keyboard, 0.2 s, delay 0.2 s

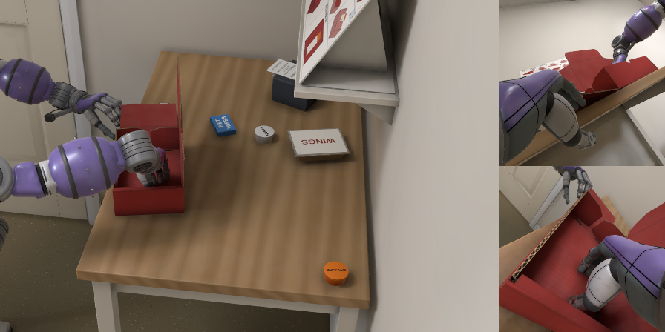R -170 1093 1267, 21 98 3, -8 -2 100, 43, tips 15 18 125, 21 75 125, 4 77 125, -13 78 122. L -308 1130 1549, 70 45 -55, -36 89 28, 50, tips 15 -13 124, 21 -78 125, 4 -79 125, -12 -79 122. Base. Camera 1892, 3 63 78, 100 -4 0

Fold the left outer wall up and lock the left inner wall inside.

R> z8 L> d6 r28 s16 i1 e3 j1 x20 thumb 1 -17 -2 index 0 8 -1 middle -1 6 -1
